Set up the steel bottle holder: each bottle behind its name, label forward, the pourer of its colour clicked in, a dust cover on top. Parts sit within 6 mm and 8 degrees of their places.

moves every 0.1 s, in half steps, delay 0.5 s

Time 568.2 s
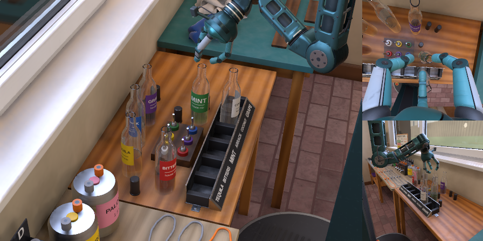C537 R522730625460590519559509580044t500470652i527516652m474515653e600704588

R478508507521470499500
R478510507521470499500
R480510507521470499500
R480508507521470497500
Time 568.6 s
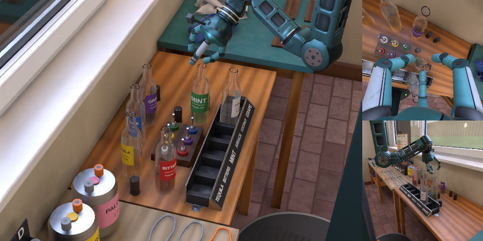C537 R516732626453585522535495594044t500470652i527516652m474515653e597704591

R480508507521470497500
R479508509521470497500
R481508510522470495500
R481508510522472495500
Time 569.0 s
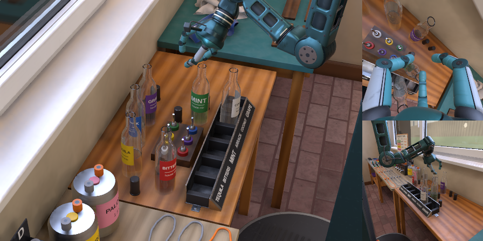C537 R511734628448582525512479597044t500470652i527516652m474515653e593704593

R481508510522472495500
R483506508522472495500
R483506508522472493500
R485506511522472493500
